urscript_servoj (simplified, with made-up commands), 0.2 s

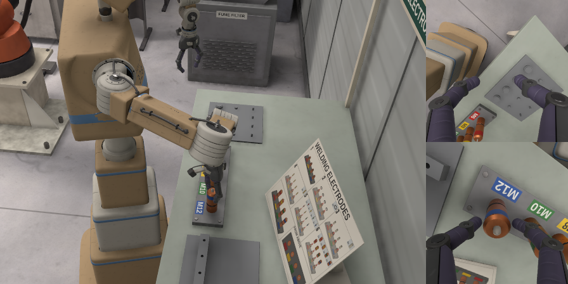R joints 83 44 -112 116 -68 -16 58, 300 -289 98, 0 0 -100, -19 98 0, 44, tips 0 -30 146, 0 30 147. L joints 112 46 -119 128 -71 4 15, 310 298 221, 0 0 -100, 89 45 0, 49, tips 0 33 146, 0 -33 147. Torso joints 659. Base. Camera 69 -1307 1245, 16 73 -66, 98 -18 4
right: servoj([1.4470, 0.7713, -1.9522, 2.0226, -1.1820, -0.2848, 1.0206])
right: rq_move(167)
right: set_thumb([0.000, -0.030, 0.146])
right: set_index([0.000, 0.030, 0.147])
left: servoj([1.9492, 0.8110, -2.0696, 2.2269, -1.2407, 0.0664, 0.2624])
left: rq_move(155)
left: set_thumb([0.000, 0.033, 0.146])
left: set_index([0.000, -0.033, 0.147])
set_torso([0.659])
set_base([0.000, 0.000, 0.0000])

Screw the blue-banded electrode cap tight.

right: servoj([1.4628, 0.7682, -1.9744, 2.0260, -1.1675, -0.2808, 0.5623])
right: rq_move(166)
